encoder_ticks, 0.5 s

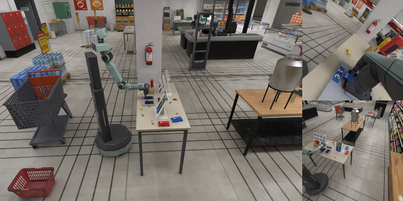R joints 42 17 82 37 -105 -95, 494 -214 897, 0 0 -100, 48 88 0, 13, tips 20 34 148, 21 78 150, 8 54 75, -13 51 67. Torso joints 774. Base. Camera -515 -2089 2133, 43 74 -52, 86 -51 0
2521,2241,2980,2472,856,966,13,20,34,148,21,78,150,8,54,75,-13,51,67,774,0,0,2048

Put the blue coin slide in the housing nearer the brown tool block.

2521,2241,2979,2472,857,965,17,20,31,149,21,80,150,8,53,76,-13,51,68,774,0,0,2048
